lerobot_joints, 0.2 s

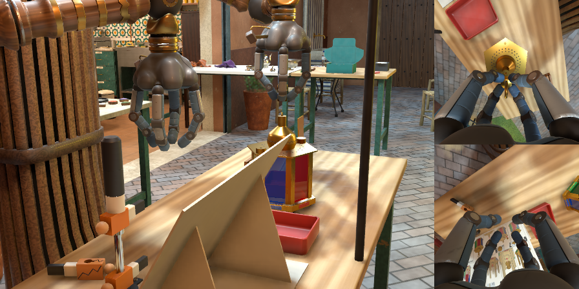R joints 72 62 -101 128 61 -99 40, 503 -278 238, 0 0 -100, 96 29 0, 40, tips 0 -30 179, 30 0 179, 0 30 179, -30 0 179. L joints 33 66 -85 104 68 -101 88, 636 61 293, -1 0 -100, -94 -34 1, 20, tips 0 19 179, 20 0 178, 1 -21 179, -19 0 179. Torso joints 521. Base. Camera 1033 -1124 474, -43 87 -24, 90 44 -2
{"right_j1.pos": 72.0, "right_j2.pos": 61.8, "right_j3.pos": -101.4, "right_j4.pos": 127.7, "right_j5.pos": 60.7, "right_j6.pos": -98.5, "right_j7.pos": 39.7, "right_grip.pos": 20, "right_thumb_x.pos": 0.0, "right_thumb_y.pos": -29.5, "right_thumb_z.pos": 179.2, "right_index_x.pos": 30.0, "right_index_y.pos": 0.3, "right_index_z.pos": 178.6, "right_middle_x.pos": 0.1, "right_middle_y.pos": 29.6, "right_middle_z.pos": 178.8, "right_ring_x.pos": -29.8, "right_ring_y.pos": 0.1, "right_ring_z.pos": 178.7, "left_j1.pos": 32.9, "left_j2.pos": 65.7, "left_j3.pos": -84.7, "left_j4.pos": 104.4, "left_j5.pos": 67.8, "left_j6.pos": -100.6, "left_j7.pos": 87.9, "left_grip.pos": 10, "left_thumb_x.pos": 0.0, "left_thumb_y.pos": 18.8, "left_thumb_z.pos": 179.0, "left_index_x.pos": 20.1, "left_index_y.pos": -0.2, "left_index_z.pos": 177.9, "left_middle_x.pos": 0.9, "left_middle_y.pos": -20.5, "left_middle_z.pos": 179.4, "left_ring_x.pos": -19.3, "left_ring_y.pos": -0.3, "left_ring_z.pos": 179.4, "t1.pos": 521.2, "forward.pos": 0.0, "left.pos": 0.0, "turn_left.pos": 0.0}

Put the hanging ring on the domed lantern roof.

{"right_j1.pos": 72.0, "right_j2.pos": 61.8, "right_j3.pos": -101.4, "right_j4.pos": 127.8, "right_j5.pos": 60.7, "right_j6.pos": -98.5, "right_j7.pos": 39.7, "right_grip.pos": 20, "right_thumb_x.pos": 0.0, "right_thumb_y.pos": -29.6, "right_thumb_z.pos": 179.2, "right_index_x.pos": 30.2, "right_index_y.pos": 0.3, "right_index_z.pos": 178.6, "right_middle_x.pos": 0.0, "right_middle_y.pos": 29.5, "right_middle_z.pos": 178.9, "right_ring_x.pos": -29.3, "right_ring_y.pos": 0.1, "right_ring_z.pos": 178.7, "left_j1.pos": 33.1, "left_j2.pos": 65.1, "left_j3.pos": -85.5, "left_j4.pos": 104.5, "left_j5.pos": 66.3, "left_j6.pos": -99.9, "left_j7.pos": 88.3, "left_grip.pos": 3, "left_thumb_x.pos": 0.0, "left_thumb_y.pos": 6.8, "left_thumb_z.pos": 172.4, "left_index_x.pos": 4.1, "left_index_y.pos": -0.7, "left_index_z.pos": 169.0, "left_middle_x.pos": -0.7, "left_middle_y.pos": -0.6, "left_middle_z.pos": 168.7, "left_ring_x.pos": 0.2, "left_ring_y.pos": 0.2, "left_ring_z.pos": 168.8, "t1.pos": 521.4, "forward.pos": 0.1, "left.pos": 0.1, "turn_left.pos": 0.0}
